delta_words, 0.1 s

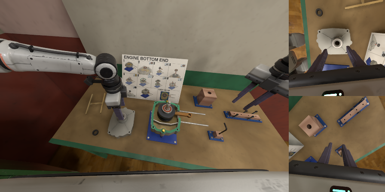R 442 362 251, 0 100 -1, 56 0 -83, 36. L -116 429 253, 0 100 -1, -6 1 100, 72. Base. Camera 550, 0 77 63, 100 0 0

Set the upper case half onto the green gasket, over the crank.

R right 0 L left 11 down 27 away 2 tipaway 1 cw 6 B500500500
